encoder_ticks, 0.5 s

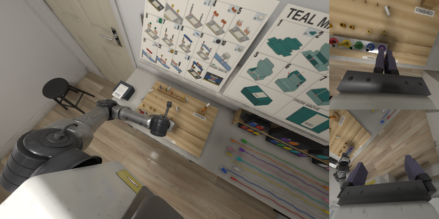R joints 114 73 -72 130 -55 115 -90, 300 -330 596, 0 0 -100, -39 -92 0, 94. L joints 24 33 -62 134 13 -107 76, 349 123 193, 43 6 -90, 13 -99 0, 6. Torso joints 551. Base. Head 37 69. Camera 205 34 814, 29 22 -93, 60 -80 0
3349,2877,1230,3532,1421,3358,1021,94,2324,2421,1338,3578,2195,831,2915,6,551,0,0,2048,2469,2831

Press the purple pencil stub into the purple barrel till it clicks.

3349,2877,1230,3532,1421,3358,1022,94,2313,2424,1332,3556,2181,860,2912,0,551,0,0,2048,2468,2831
